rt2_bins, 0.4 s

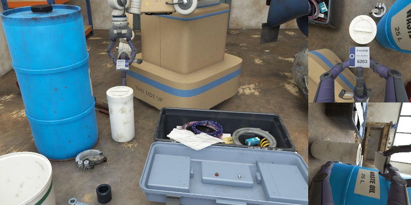R 419 30 239, 62 77 -16, 6 16 99, 126, tips 0 -75 146, 0 76 146. L 434 55 310, 7 8 -99, 80 -60 0, 42, tips 0 29 145, 0 -30 146. Camera 1055 946 684, -59 -66 -47, -74 67 -2

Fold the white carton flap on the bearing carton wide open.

0 128 129 128 128 128 128 0 128 128 128 128 127 128 128 128 128 128 128 128 198 128 128 128 128 128 128
